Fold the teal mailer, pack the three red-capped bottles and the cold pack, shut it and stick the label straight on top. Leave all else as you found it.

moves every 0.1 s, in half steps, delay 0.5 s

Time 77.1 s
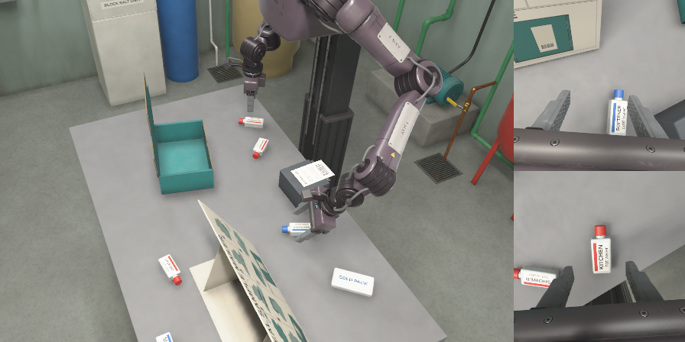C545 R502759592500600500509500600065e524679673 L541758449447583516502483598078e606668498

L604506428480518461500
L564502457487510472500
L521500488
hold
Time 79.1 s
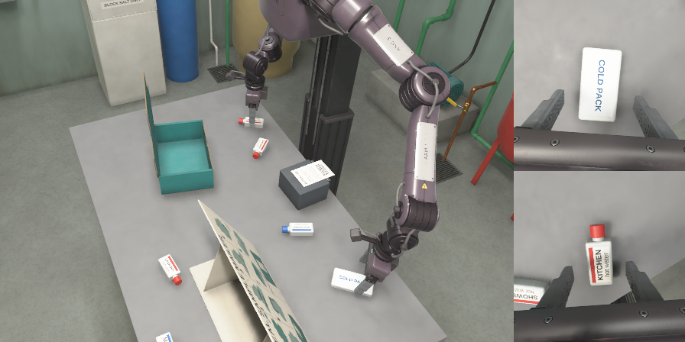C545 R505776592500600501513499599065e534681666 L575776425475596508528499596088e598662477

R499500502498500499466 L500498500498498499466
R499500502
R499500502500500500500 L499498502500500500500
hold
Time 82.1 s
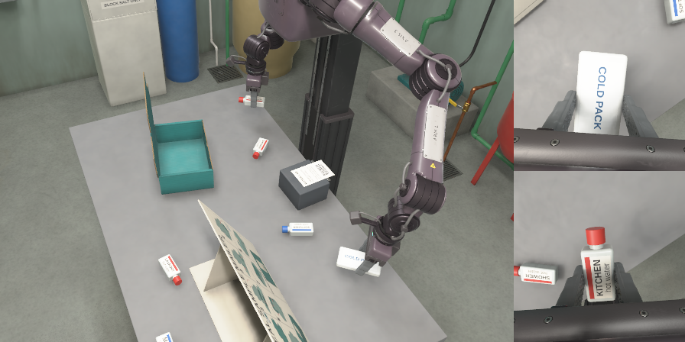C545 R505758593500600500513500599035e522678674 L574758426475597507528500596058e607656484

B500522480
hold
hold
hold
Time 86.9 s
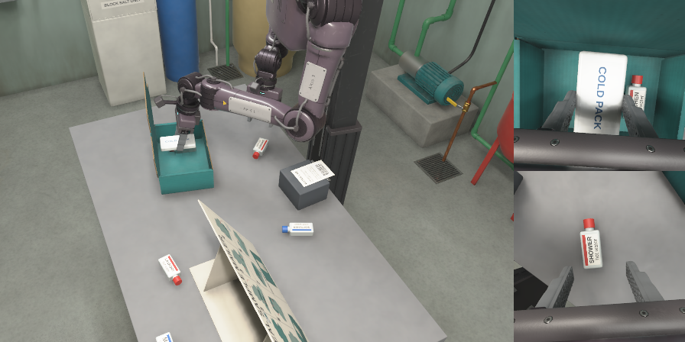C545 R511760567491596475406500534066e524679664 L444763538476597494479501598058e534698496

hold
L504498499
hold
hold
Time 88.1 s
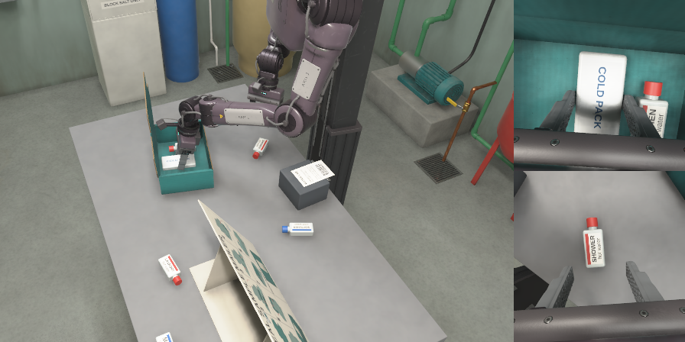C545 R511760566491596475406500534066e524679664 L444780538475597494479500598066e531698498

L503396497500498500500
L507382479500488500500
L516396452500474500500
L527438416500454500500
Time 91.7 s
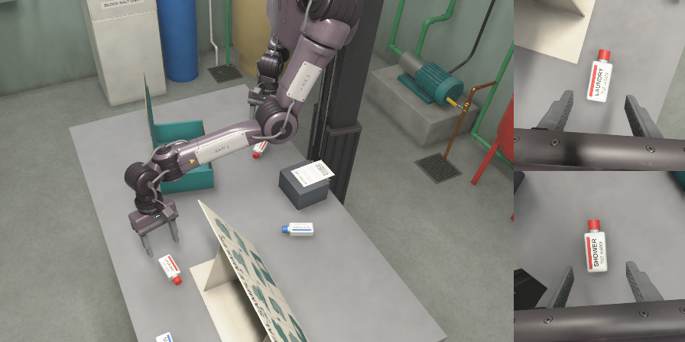C545 R512768563491597475406500534066e526683660 L447768436516596479419500442066e518690483

L502504500
hold
R502498500500500500465 L502496500500500502466
hold
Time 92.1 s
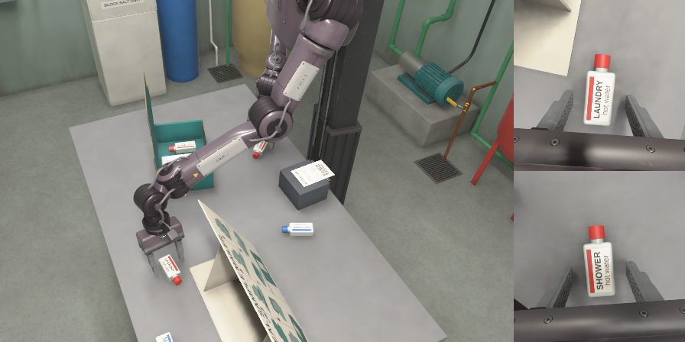C545 R511780559491597476406500535066e527687653 L449780433514596478416500446066e513688483

hold
hold
hold
hold
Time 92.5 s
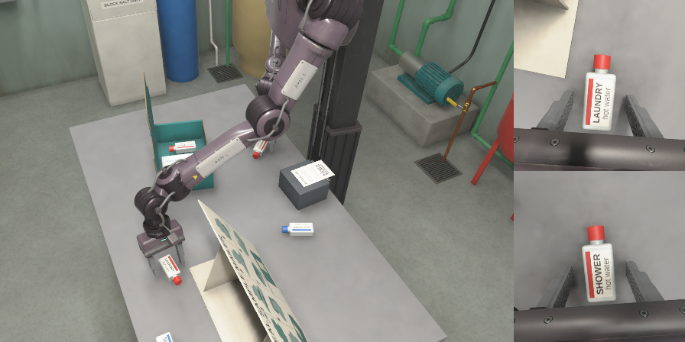C545 R511781559491597476406500535066e528688652 L449781433514597478416500446066e513688483

hold
L501498502500500500495
R502496500500500500495 L501494502
R501482502 L501480502
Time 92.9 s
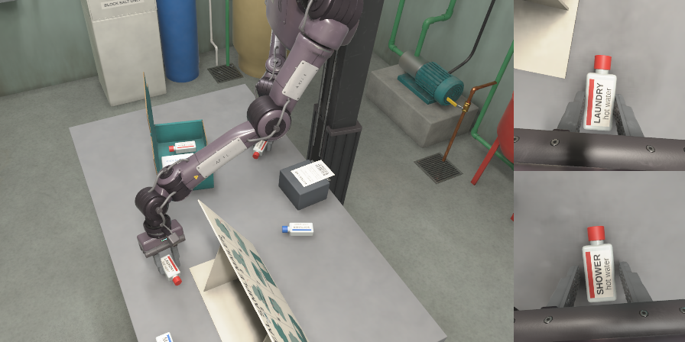C545 R511781559491597476406500535035e528688652 L449781433514597478416500446036e513688483

R501462502 L502462500
R501442502 L504442501
R503428503 L504424501
R502416500 L502412500
R500414500 L501414502
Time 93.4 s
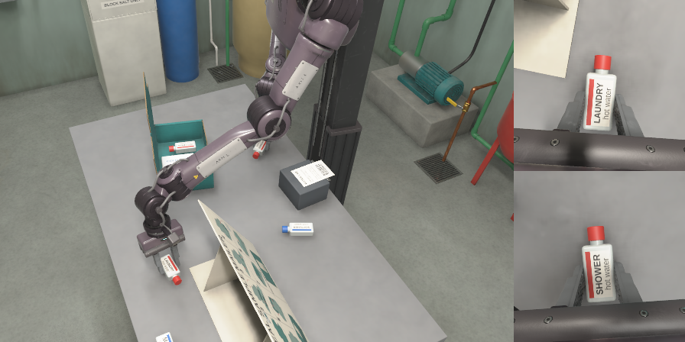C545 R511779559491597476406500535035e528687653 L449779433514597478416500446035e514688483

R501446502 L501446502
R501482502
hold
L501498502
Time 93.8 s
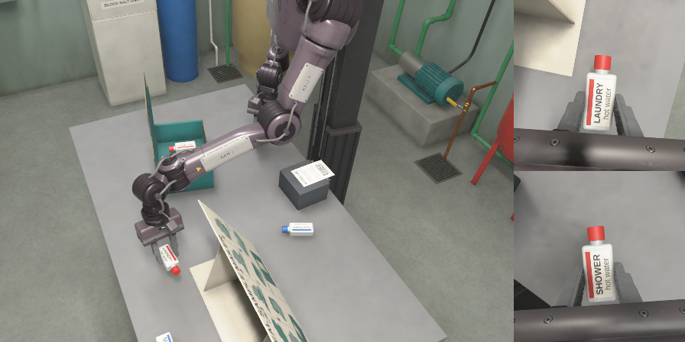C545 R511764559491597476406500535035e526684657 L449764433513597478416499446035e521691482

hold
hold
hold
hold
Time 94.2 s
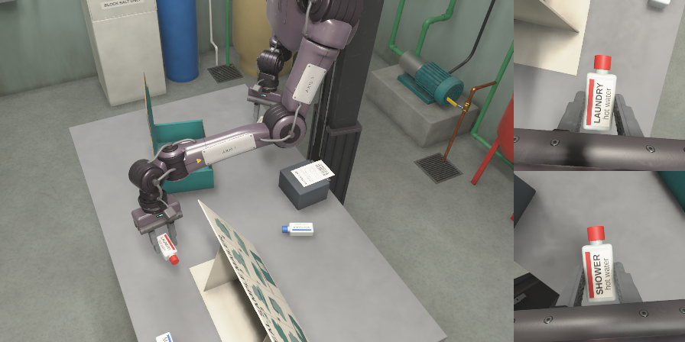C545 R511757560491597476406500535035e523684659 L449757433514597478416500446035e523691481

L504498501
R504500501
hold
hold
hold
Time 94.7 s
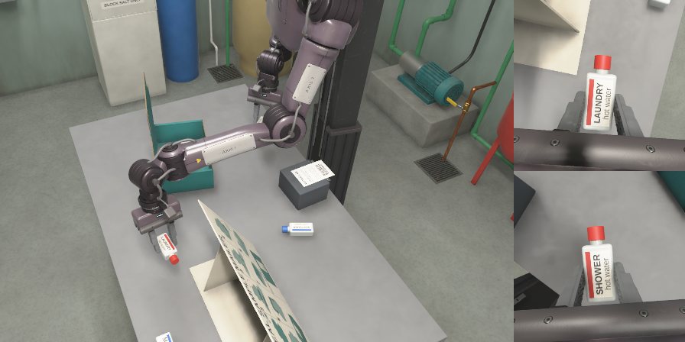C545 R511757559491597476406500535035e523684659 L449757434514597478416500446035e523691481

L523496549500530500500
L544494597500562500500
L555492619498574500500
L553490620500576500500
L544494622500576498500
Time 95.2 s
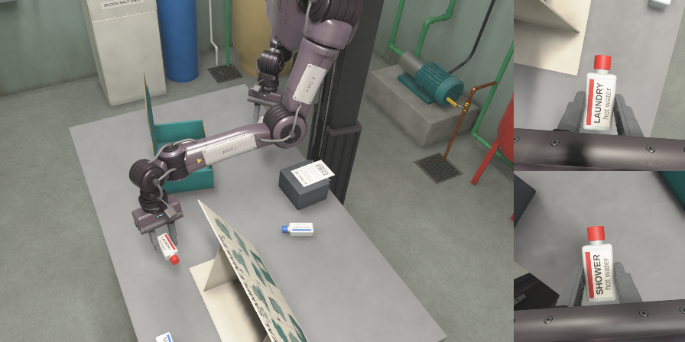C545 R512757559491597476406500535035e523684659 L450757433514597478416500446035e523691481

L532496621500576498500
L509496624500578498500
L485496628502580500500
L471496629502580500500
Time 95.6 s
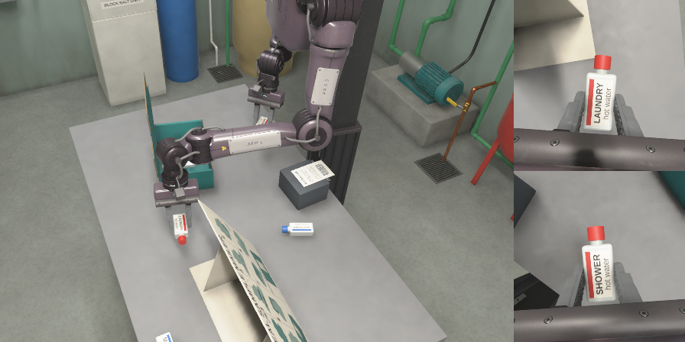C545 R512757560491597476406500535035e523684659 L460755457501596474400499494035e547697486

L462494631502580500500
L460496628500578500500
L464504623500576500500
L470534604502564500500e457506514
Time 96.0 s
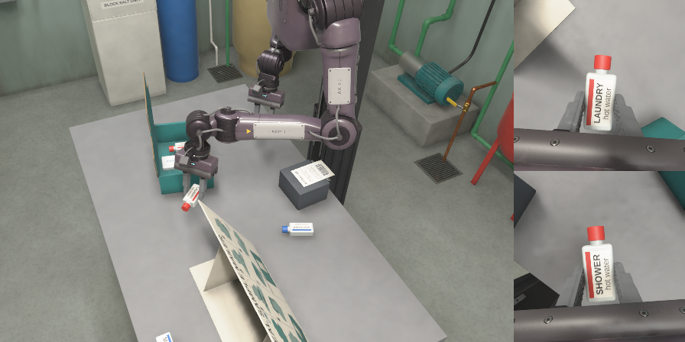C545 R512757559491597476406500535035e523684659 L462755483487596477414501551035e558696486

L480570575502546500500e457502506
L491592539502524500500
L499596512
L502576499
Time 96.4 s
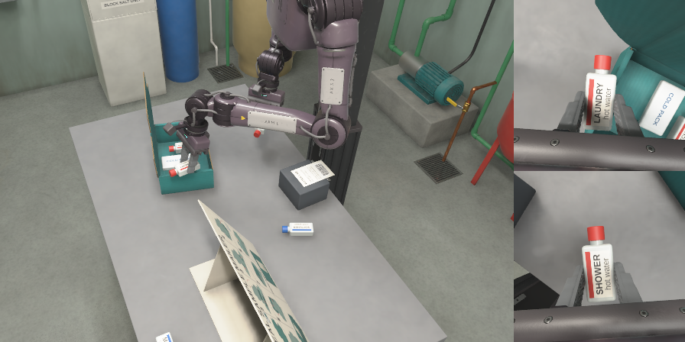C545 R512757560491597476406500535035e523684659 L453755511477597488458501591035e551698488

L503548497500498500510
L503522497
hold
L500498500
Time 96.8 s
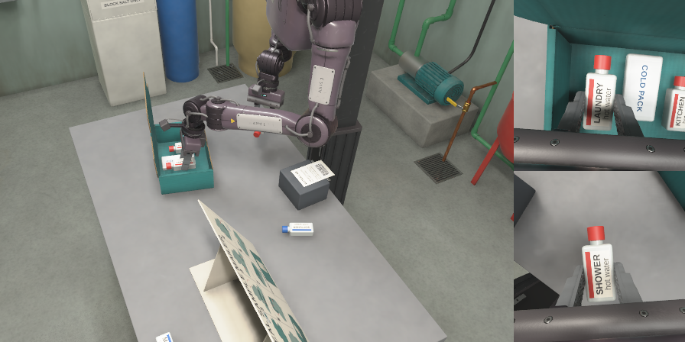C545 R511757560491597476406500535035e523684659 L450773522475597494479500598035e543698489

hold
hold
R496498499498502500500
R468498488488514497500e518492509
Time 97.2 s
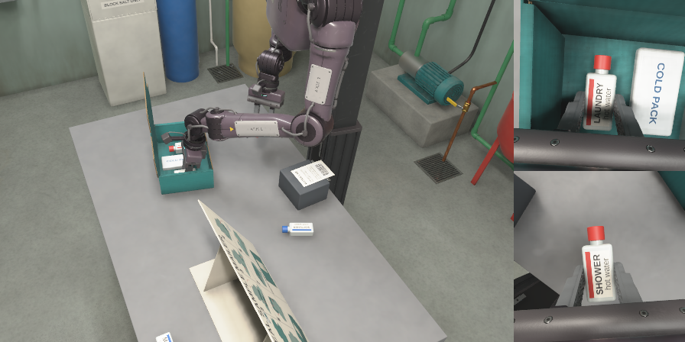C545 R512757560491597476406500535035e523684659 L450780522475597494478500598037e542698490

R437496479479526493500e540492504 L502496500
R421494477480530491500 L502456500
R417494478483532492500 L502406499500502502500
R417496476493532494500 L506382485501506506500
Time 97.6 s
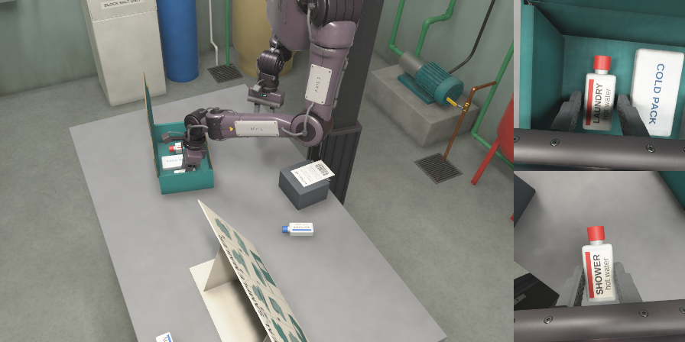C545 R511757560491597475407501536035e524684659 L450780522475597494478500598045e542698490

R417494476501530494500 L510384466501512515506
R416494473509528498500 L516408436501522529500
R414494473514528501500 L523436405500534541512e605460423
R414494473520530503500 L527450391500542549500e612434404
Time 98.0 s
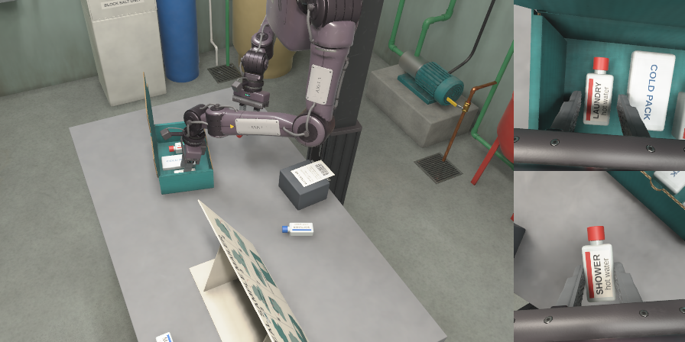C545 R495756555490593464417512554035e533684655 L450770522474596494479500598045e545698489

R416494473521530505500 L527454391502544552515e601414397
R415494475523530508500 L512458408501554548500
R415494477522532510500 L490464432501566539500
R420508481518532509500 L467478459497574528500
